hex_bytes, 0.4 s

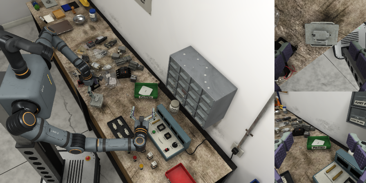R 29 1224 828, 11 2 99, 99 1 -11, 101. L -298 1372 1078, 19 98 0, -14 3 -99, 106. Camera 1524, 0 79 61, 100 1 0

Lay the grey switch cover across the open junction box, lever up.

8027FC7FB8008008000B17FE8067F6800800800006
